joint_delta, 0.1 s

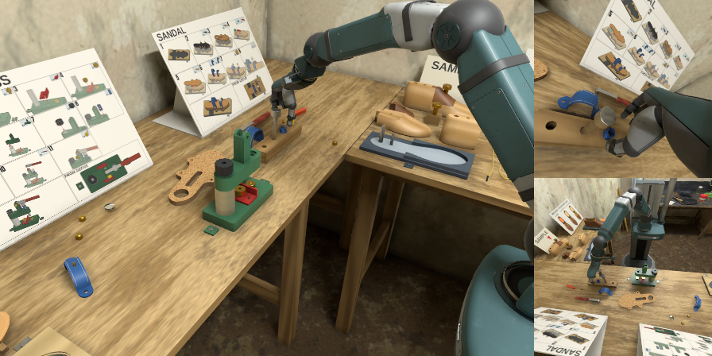R joints 27 41 74 28 0, 690 -304 78, 0 0 -100, 89 -45 0, 30, tips 15 16 124, 15 78 125, 6 44 74. Torso joints 484. Base. Camera 217 602 554, 41 -73 -55, -86 -51 3

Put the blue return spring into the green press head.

R501509514477503493t500505500i500495500m500500500
